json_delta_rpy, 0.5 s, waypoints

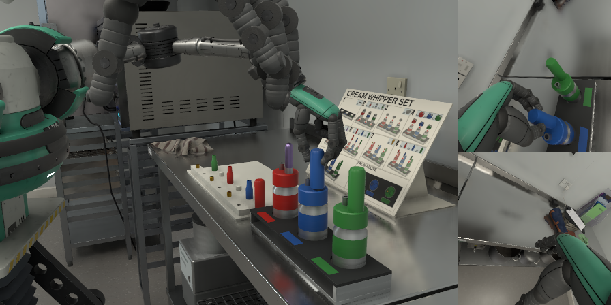R 338 -404 398, -1 0 -100, 98 -19 -1, 96, tips 15 -12 123, 21 106 124, 4 106 125, -13 107 122, -28 104 102. L 558 105 208, 0 1 -100, -87 50 1, 18, tips 16 -29 124, 25 -62 125, 6 -62 125, -10 -40 59, -21 -40 53. Base. Camera 351 -692 426, 5 97 -25, 100 -6 -3

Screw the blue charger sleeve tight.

{"right": {"position": {"x": 0.8, "y": 0.1, "z": -0.2}, "rotation": {"roll": 0.0, "pitch": 0.1, "yaw": 0.0}}, "left": {"position": {"x": 1.7, "y": 2.2, "z": -4.4}, "rotation": {"roll": -0.7, "pitch": 0.0, "yaw": -56.5}, "grip": 0.04, "thumb": {"thumb_x": 1.0, "thumb_y": -24.1, "thumb_z": -8.0}, "index": {"index_x": -2.5, "index_y": 12.6, "index_z": -4.0}, "middle": {"middle_x": -0.4, "middle_y": 9.9, "middle_z": -3.9}, "ring": {"ring_x": -1.0, "ring_y": -1.7, "ring_z": -2.6}, "little": {"little_x": -0.3, "little_y": -1.9, "little_z": -2.6}}}
